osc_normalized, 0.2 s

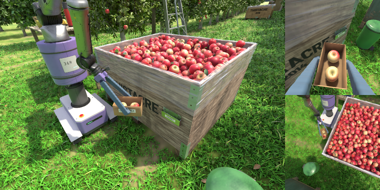R 651 170 450, 41 37 -83, 67 -75 -1, 128. Camera 1315 -258 1048, -64 54 -55, 67 74 -5

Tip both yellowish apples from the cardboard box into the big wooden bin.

[0.124, 0.007, 0.326, -0.001, -0.006, -0.050, -0.33]
